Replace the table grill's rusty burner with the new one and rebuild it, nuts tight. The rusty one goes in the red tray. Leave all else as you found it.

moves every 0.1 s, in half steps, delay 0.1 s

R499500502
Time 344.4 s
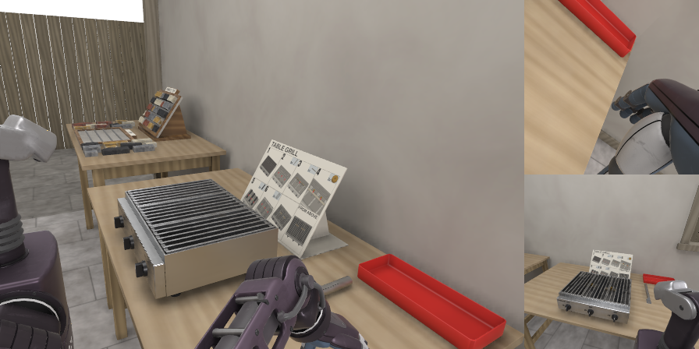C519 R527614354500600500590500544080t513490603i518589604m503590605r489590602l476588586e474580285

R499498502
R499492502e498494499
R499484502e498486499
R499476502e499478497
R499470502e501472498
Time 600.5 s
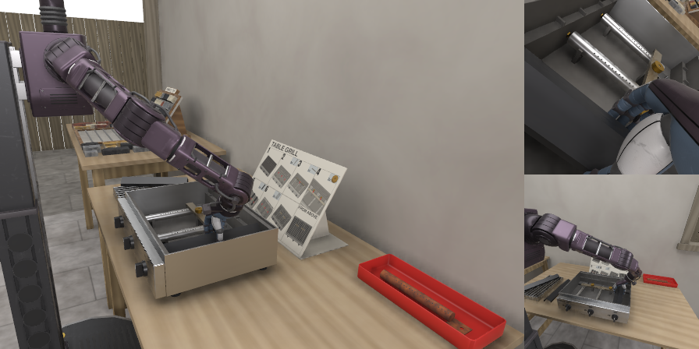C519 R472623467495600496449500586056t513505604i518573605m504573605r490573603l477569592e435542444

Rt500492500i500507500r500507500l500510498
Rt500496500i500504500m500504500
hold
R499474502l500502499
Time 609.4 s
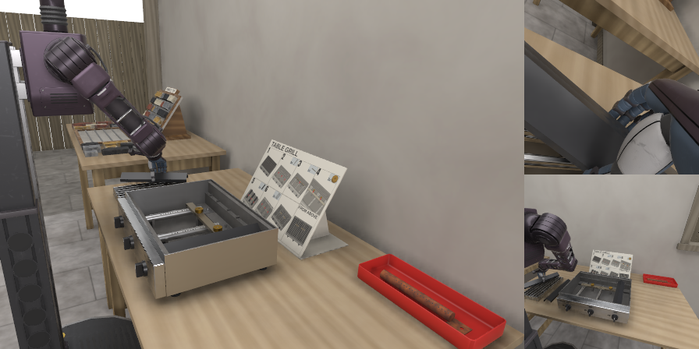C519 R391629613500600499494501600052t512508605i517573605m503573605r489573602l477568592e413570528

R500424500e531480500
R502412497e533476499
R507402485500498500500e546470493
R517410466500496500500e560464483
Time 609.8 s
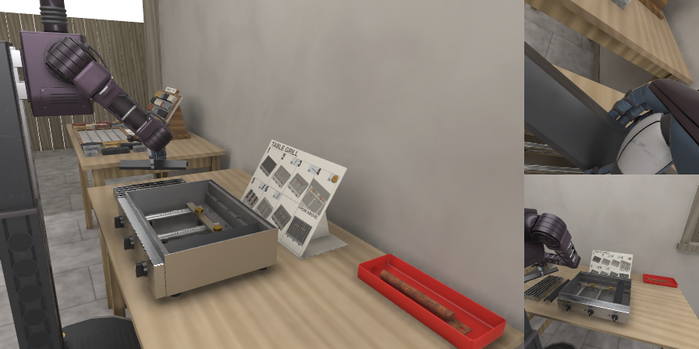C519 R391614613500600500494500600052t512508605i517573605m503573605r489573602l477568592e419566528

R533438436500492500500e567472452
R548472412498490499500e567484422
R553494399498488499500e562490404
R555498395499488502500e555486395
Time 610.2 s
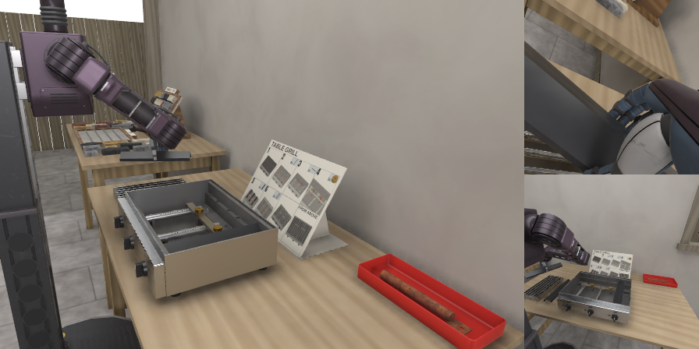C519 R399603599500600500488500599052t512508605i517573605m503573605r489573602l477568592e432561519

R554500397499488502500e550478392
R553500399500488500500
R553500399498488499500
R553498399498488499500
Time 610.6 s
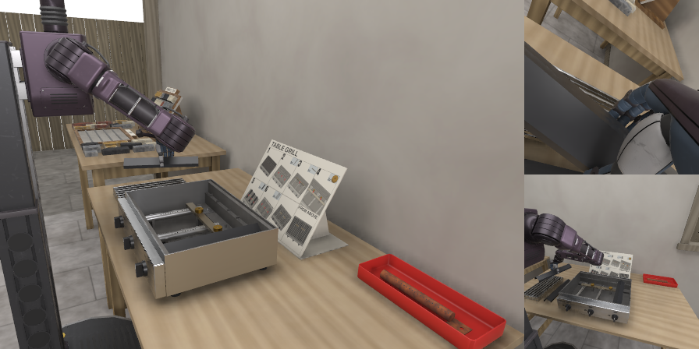C519 R410603578500600500480500598052t512508605i517573605m503573605r489573602l477568592e442558497

R554498397497488501500
R551500398499488502500
R553500399500488500500
R553498399500488500500
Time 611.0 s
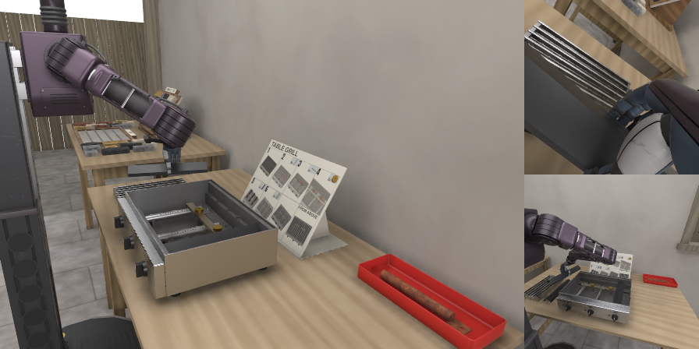C519 R421604557500600500471500596052t512508605i517573605m503573605r489573602l477568592e446549475

R553498399498488499500
R552498401498488499500
R552500401500488500500
R552498401499488502500
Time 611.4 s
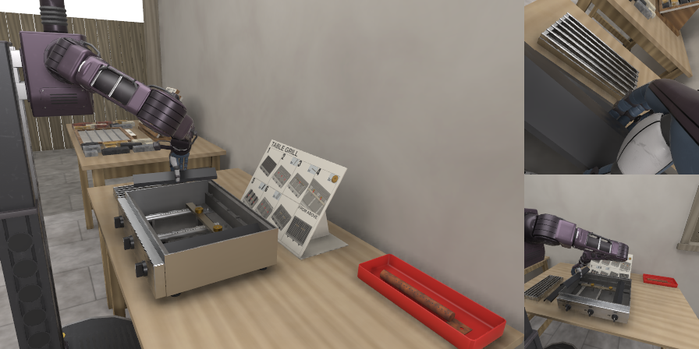C519 R432603536501600500463500593052t512508605i517573605m503573605r489573602l477568592e445538456

R552498401497488501500
R551498402498488499500
R551498402500488500500
R551502402500488500500
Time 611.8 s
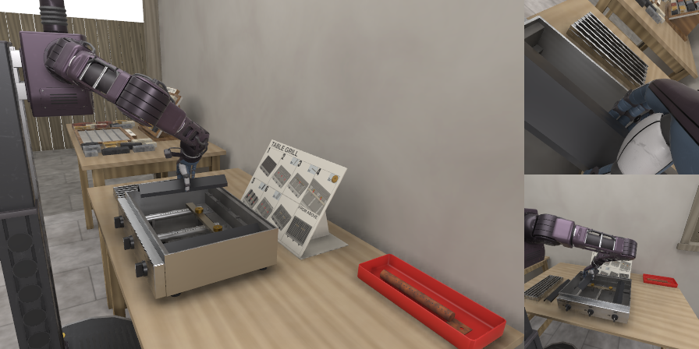C519 R443604515500600500456500590052t512508605i517573605m503573605r489573602l477568592e439530442

R544524417500490500500
R534542437498492499500e498502499
R518534464
R506512490
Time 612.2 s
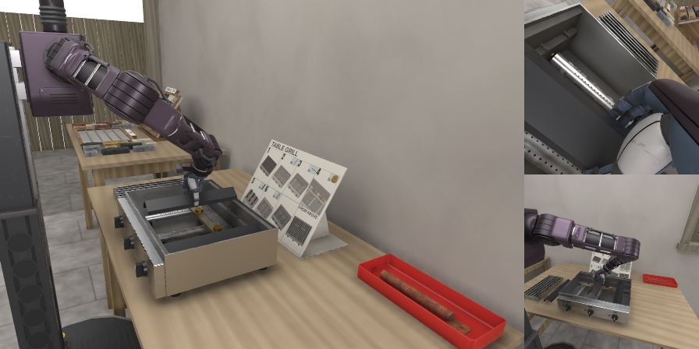C519 R452609499500600500450500587052t512508605i517573605m503573605r489573602l477568592e435528437

hold
hold
hold
hold
hold
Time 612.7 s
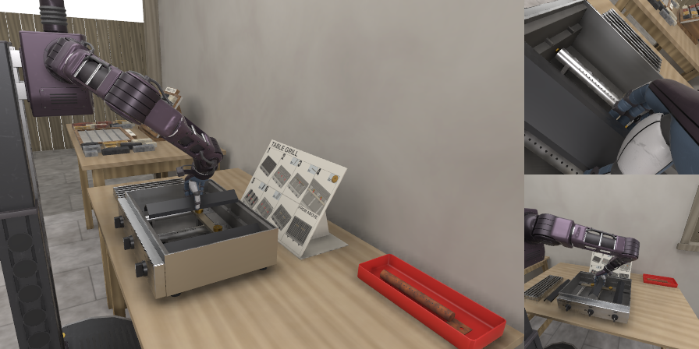C519 R452610499500600499450501586052t512508605i517573605m503573605r489573602l477568592e435528437

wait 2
R499518502499498502500
R499540502
R499550502
R499544502
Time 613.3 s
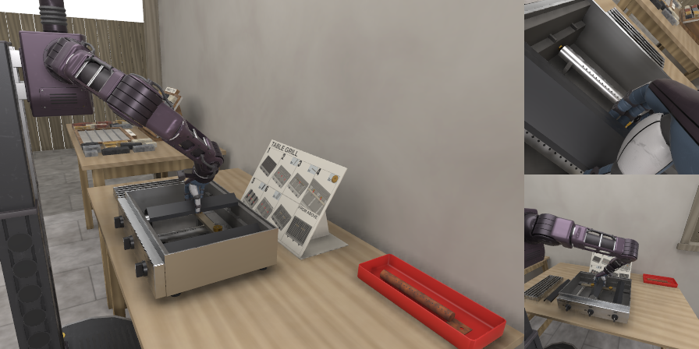C519 R452614499499600499449500586052t512508605i517573605m503573605r489573602l477568592e436530439

R499536502500500500500
R497528501
R499516502
hold
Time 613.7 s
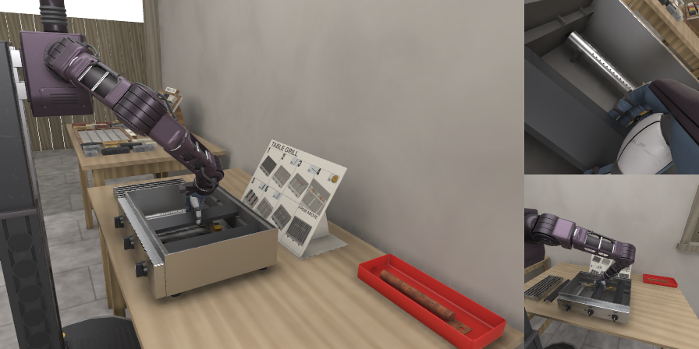C519 R453622499499600499449500586052t512507605i517572605m503573605r489573602l477568592e437535442

Rt501525496m501492500
hold
hold
R497500501
R498496499499502502500
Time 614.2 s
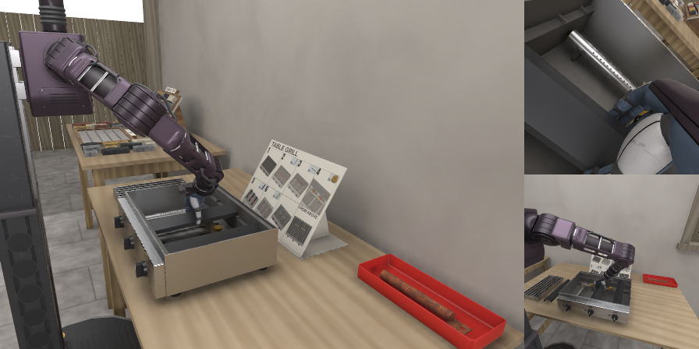C519 R453622499499600500449500586052t512507605i517572605m504573605r489573602l477568592e437535442

R500502500
R499508502
hold
R499506502498500499500
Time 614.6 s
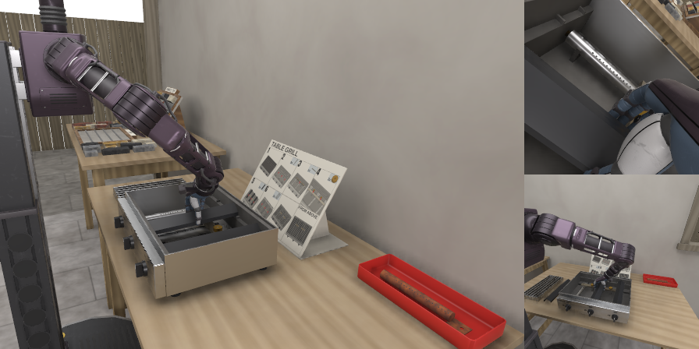C519 R453622499499600499450500586052t512507604i517572605m504573606r489573602l477568592e437535442

hold
hold
R497496501500500500500
R497488501
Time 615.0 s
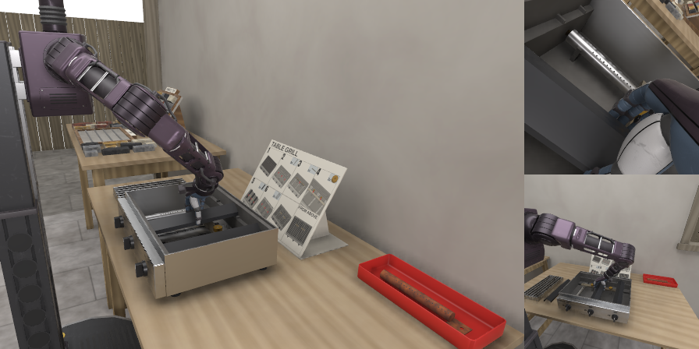C519 R453622499499600499450500586052t512507604i517572605m504573606r489573602l477568592e437535442

R499486502
hold
hold
hold
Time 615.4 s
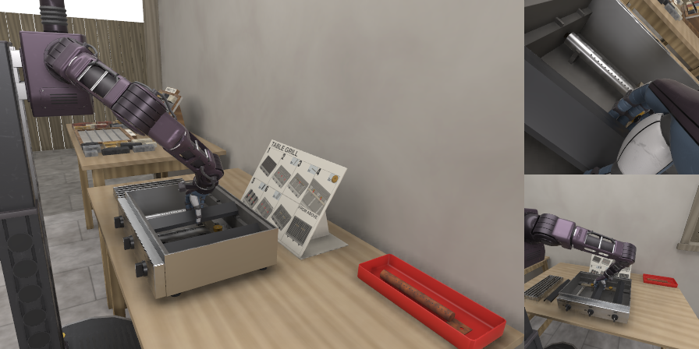C519 R453621499499600499450500587052t512507605i517572605m504573606r489573602l477568592e436534441

hold
R499500502498500503500t502525496
R499502502497500505500
R499510502
R499514502
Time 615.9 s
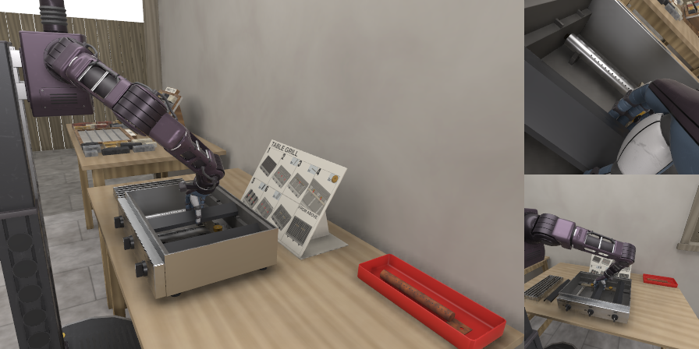C519 R453621499497600498450500586052t512507605i517572605m504573606r489573602l477568592e437535442

R499510502
R499502502
hold
hold
